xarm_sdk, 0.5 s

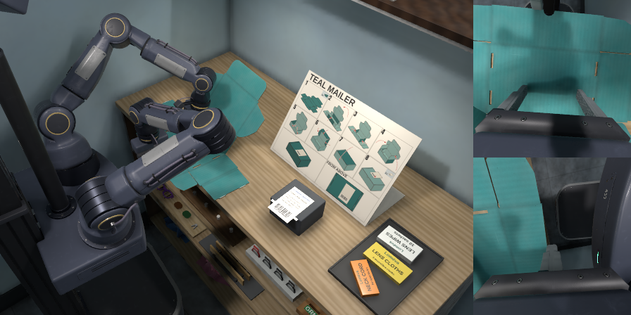R 286 16 9, -1 0 -100, -100 1 1, 0. L 458 57 17, -28 0 -96, 1 100 0, 100. Base. Camera -42 -977 1043, 39 59 -71, 83 -56 -1
right.set_servo_cartesian([286.0, 15.6, 9.1, 179.6, -0.2, -90.4])
right.set_gripper_position(0)
left.set_servo_cartesian([458.2, 57.1, 16.9, -180.0, -16.2, 179.4])
left.set_gripper_position(771)
base.move(0.0, 0.0, 0.0)

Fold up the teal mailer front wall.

right.set_servo_cartesian([293.8, 15.7, 31.1, 180.0, -0.2, -90.5])
right.set_gripper_position(3)
left.set_servo_cartesian([457.9, 57.7, 3.7, -180.0, -16.1, 179.4])
left.set_gripper_position(773)
base.move(0.1, -0.2, 0.0)
